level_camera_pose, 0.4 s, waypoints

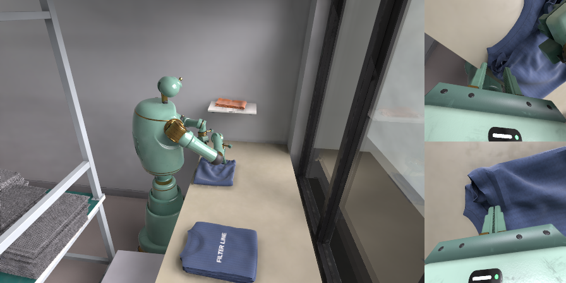R 102 1048 1641, 29 95 -7, -14 -2 -99, 2. L -49 980 1712, 15 98 -12, 37 -17 -91, 37. Base. Camera 1877, 0 47 88, 100 -1 0
R526762660529595493486498401002 L488745678515598488537483409037 B500500500

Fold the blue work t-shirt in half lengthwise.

R526761661529595493486498401000
